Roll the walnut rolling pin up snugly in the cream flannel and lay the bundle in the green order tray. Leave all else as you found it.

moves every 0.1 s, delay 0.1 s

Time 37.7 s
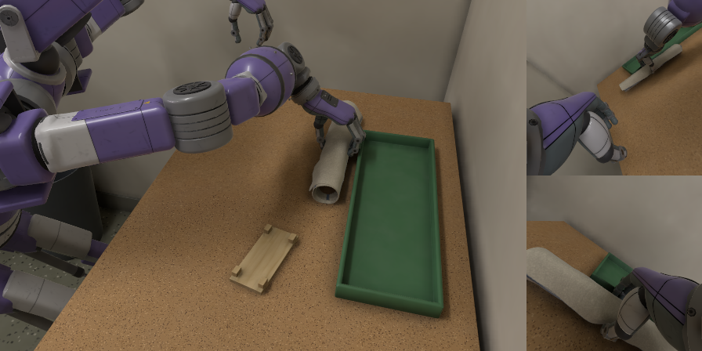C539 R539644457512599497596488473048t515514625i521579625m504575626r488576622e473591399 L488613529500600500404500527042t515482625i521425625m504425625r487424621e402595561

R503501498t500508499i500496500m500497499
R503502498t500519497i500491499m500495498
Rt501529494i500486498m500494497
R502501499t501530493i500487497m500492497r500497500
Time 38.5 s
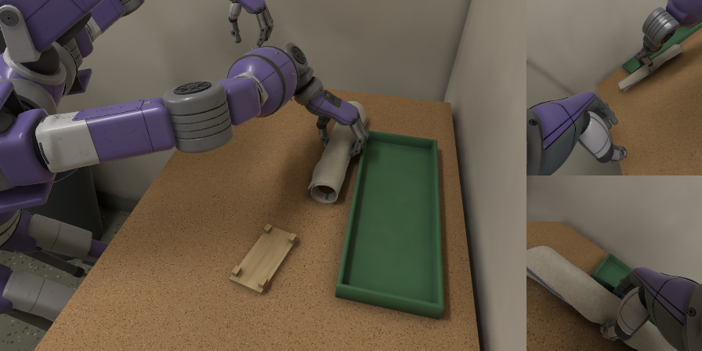C539 R540644457512599496596487474044t517516624i521576625m504575626r488574623e473591399 L488613529500600500404500527042t515482625i521425625m504425625r487424621e402595561

R501497499
R501491499500500500500i500486497r500495499
R500480499500500498500
R499470499500500497500
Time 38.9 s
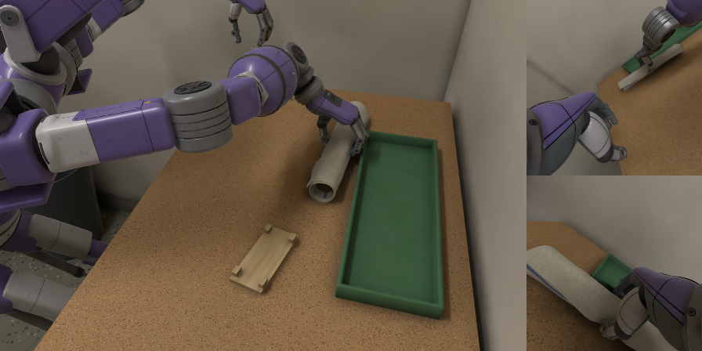C539 R541642457512599496596487474044t518516624i521575625m504575626r487573622e473589399 L488613529500600500404500527042t515482625i521425625m504425625r487424621e402595561

R503468493500499497500
R508472484499499497500
R513483472499498497500
R518491462499497497500
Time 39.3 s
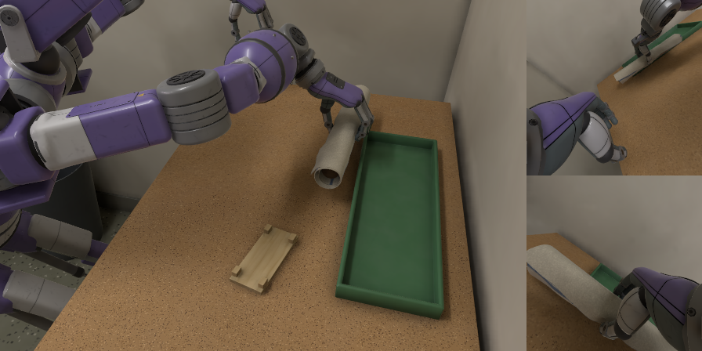C539 R543630452517598496595482475044t518516624i521575625m504574626r487573622e472584393 L488613529500600500404500527042t515482625i521425625m504425625r487424621e402595561

R522497455500497497500
R523498453500497497500
R523499452499496497500
R523499452499496497500
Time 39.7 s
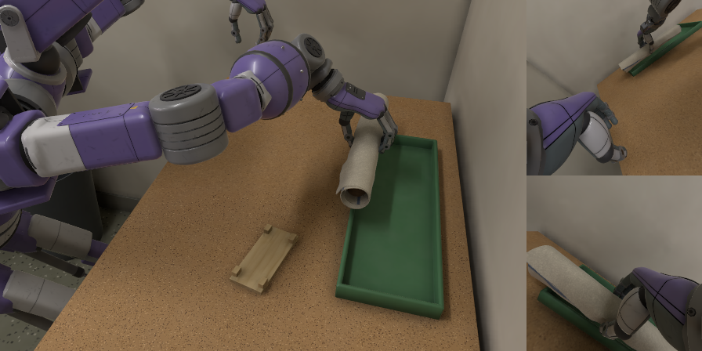C539 R554629431522597496595477480044t518516624i521575625m504574626r487573622e472585378 L488613529500600500404500527042t515482625i521425625m504425625r487424621e402595561

R522500454499497497500
R521499456500497497500
R516499466500497498500
R512499476
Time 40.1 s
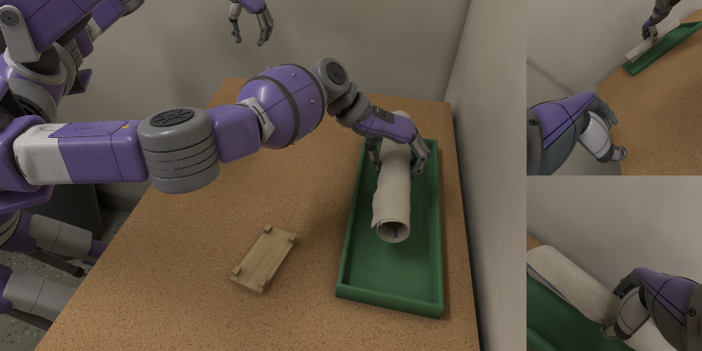C539 R562629415526597496595474484044t518516624i521575625m504574626r487573622e470587368 L488613529500600500404500527042t515482625i521425625m504425625r487424621e402595561

R507499487500499499500
R502498495500500499500
hold
hold
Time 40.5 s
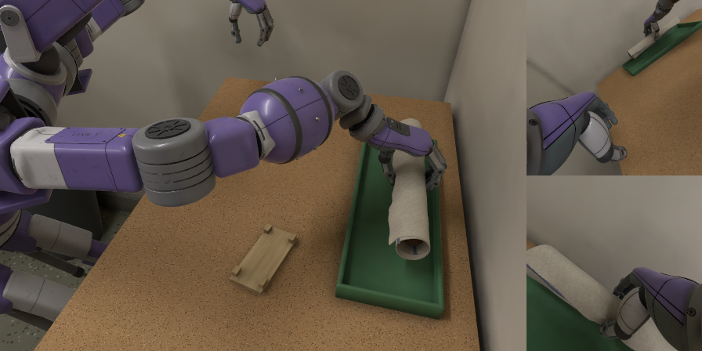C539 R564629410527596497595473485044t518516624i521575625m504574626r487573622e469588366 L488613529500600500404500527042t515482625i521425625m504425625r487424621e402595561

hold
hold
R500504501
R500509501
R499517501500500502500
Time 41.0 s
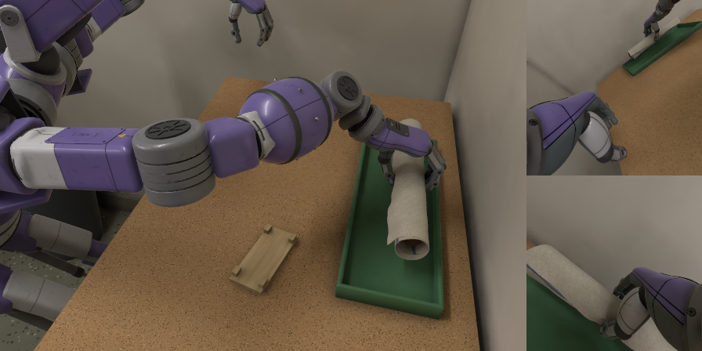C539 R564631410527596497595473485044t518516624i521575625m504574626r487573622e470589367 L488613529500600500404500527042t515482625i521425625m504425625r487424621e402595561

R498521501500501503500
R497522502500501505500
R495519502500501506500
R493514502501500506500
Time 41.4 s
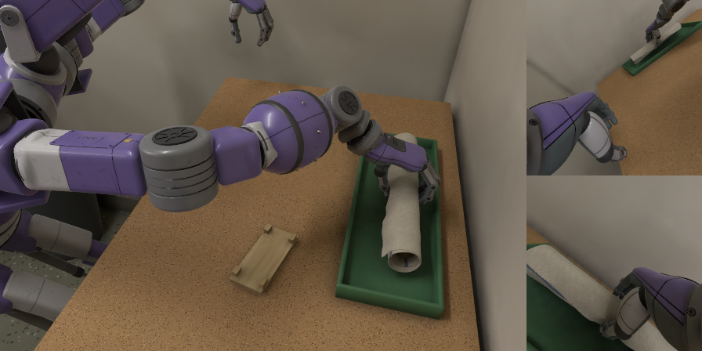C539 R563641411519598496597480484044t518516624i521575625m504574626r487573622e471592368 L488613529500600500404500527042t515482625i521425625m504425625r487424621e402595561

R493509502501500505500
R494504501501500504500
R496502501501500503500
hold
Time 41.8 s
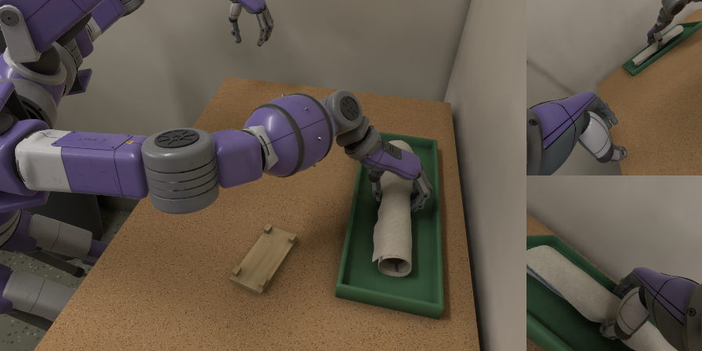C539 R560643412515599498598485484044t518516624i521575625m504574626r487573622e471593368 L488613529500600500404500527042t515482625i521425625m504425625r487424621e402595561

R499501500
hold
hold
hold
R500499500
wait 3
R500501500t499527494i500487498m500490497r500496499
Rt498515498i500496500m500498499r500503500
R499501500t497498500i500507500m500509499r500512500
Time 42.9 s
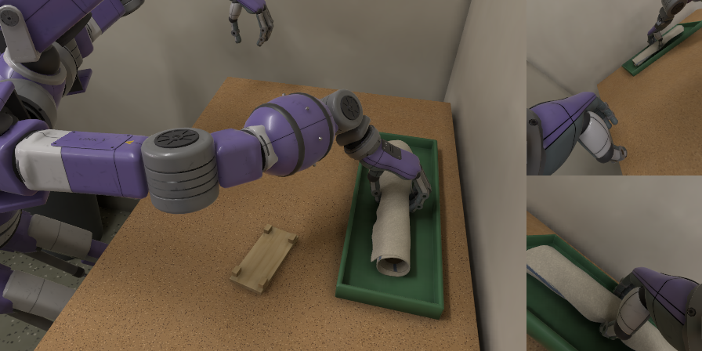C539 R560643412514599498598486484044t518516624i521575625m504574626r487573622e471593368 L488613529500600500404500527042t515482625i521425625m504425625r487424621e402595561

Rt497489500i500513500m500514499r500514500
R500501500t497486500i500513500m500513500r500513499
Ri500508500m500508500
Rt500496500i500502500m500502500r500503500
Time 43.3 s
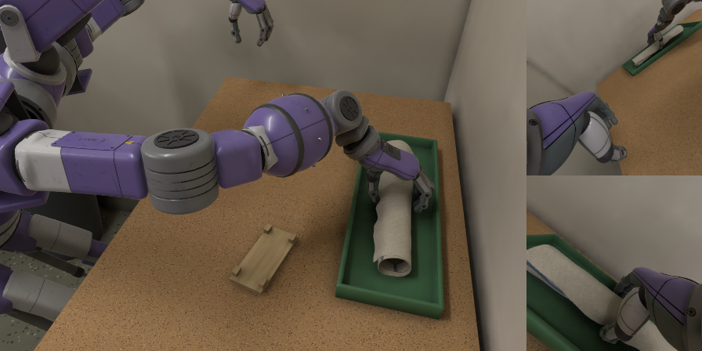C539 R560643412514599498598486484067t515506625i521589626m504588625r487588622e471593368 L488613529500600500404500527042t515482625i521425625m504425625r487424621e402595561

hold
Ri500499500
Rt500501500
hold
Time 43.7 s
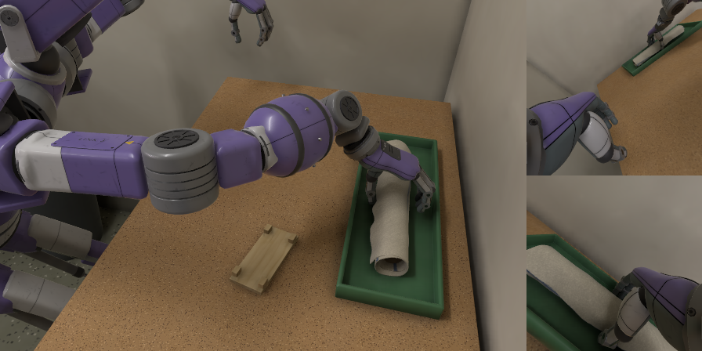C539 R560643412514599498598486484070t515504625i521589626m504589625r487590622e471593368 L488613529500600500404500527042t515482625i521425625m504425625r487424621e402595561

hold
R499500500
hold
hold
hold
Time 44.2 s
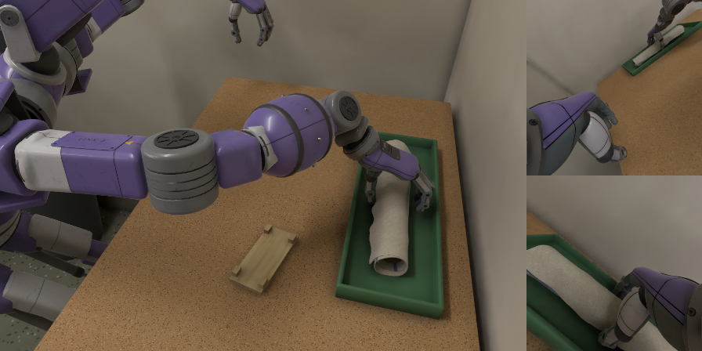C539 R560643412514599498598486484069t515505625i521589626m504589625r487590622e471593368 L488613529500600500404500527042t515482625i521425625m504425625r487424621e402595561

R500498500
R500497500
R499492500
R498485500
R496477501
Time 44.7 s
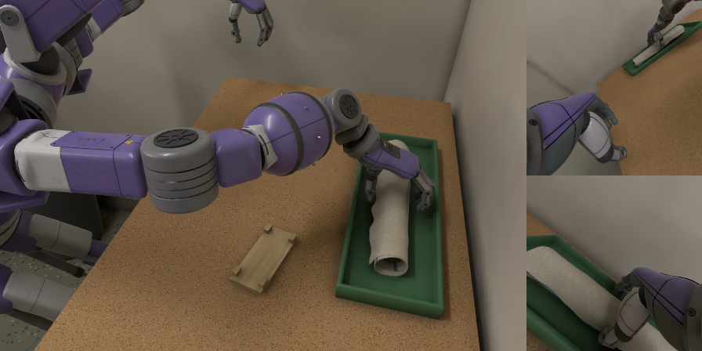C539 R560641412514599498598486484069t515505625i521589626m504589625r487590622e470591368 L488613529500600500404500527042t515482625i521425625m504425625r487424621e402595561

R492471501
R485467503
R475465505
R466465506
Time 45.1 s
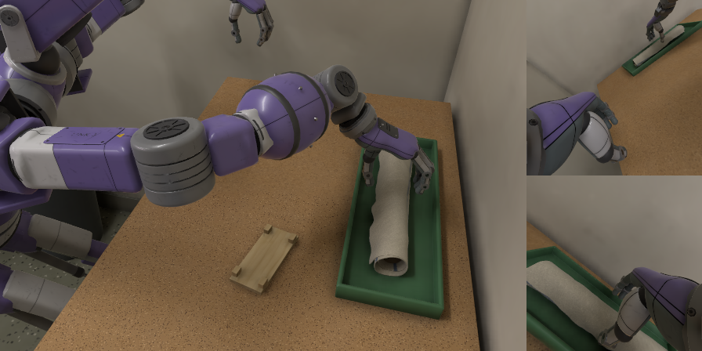C539 R555628413514599498598486484069t515505625i521589626m504589625r487590622e468584364 L488613529500600500404500527042t515482625i521425625m504425625r487424621e402595561

R463467506
R465471506
R473478505
R483486503
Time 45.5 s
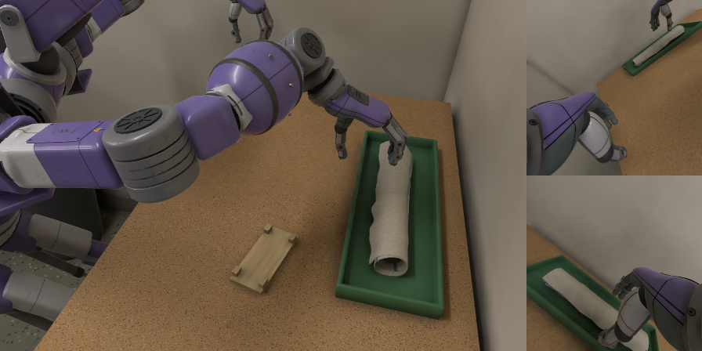C539 R539615415515599498598485484069t515505625i521589626m504589625r487590622e464578358 L488613529500600500404500527042t515482625i521425625m504425625r487424621e402595561

hold
hold
hold
hold
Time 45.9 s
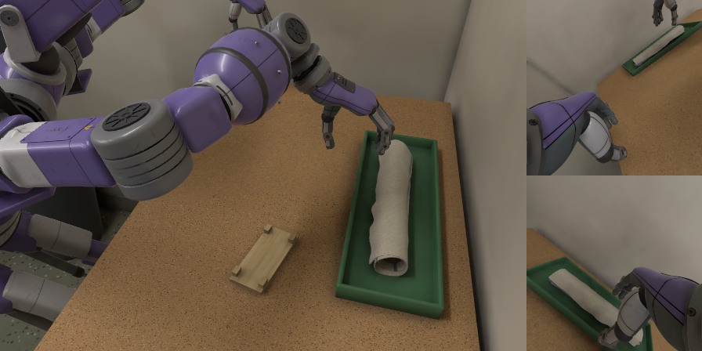C539 R538613415514599498598486484069t515505625i521589626m504589625r487590622e463577358 L488613529500600500404500527042t515482625i521425625m504425625r487424621e402595561

hold
hold
hold
hold
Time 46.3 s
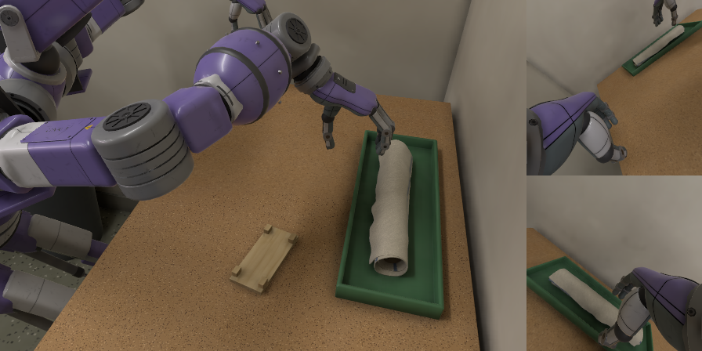C539 R538613415514599498598486484069t515505625i521589626m504589625r487590622e463577358 L488613529500600500404500527042t515482625i521425625m504425625r487424621e402595561

hold
hold
hold
hold
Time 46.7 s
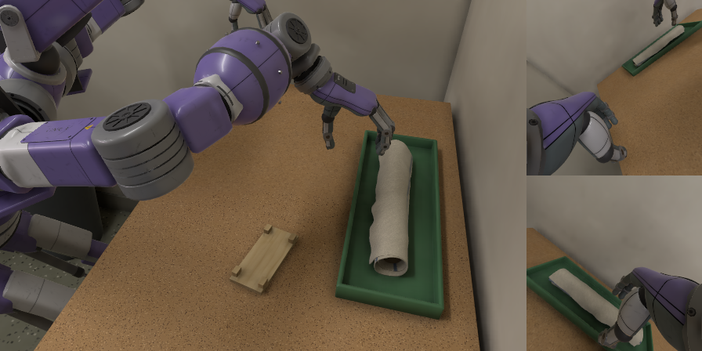C539 R538613415514599498598486484069t515505625i521589626m504589625r487590622e463577358 L488613529500600500404500527042t515482625i521425625m504425625r487424621e402595561

done
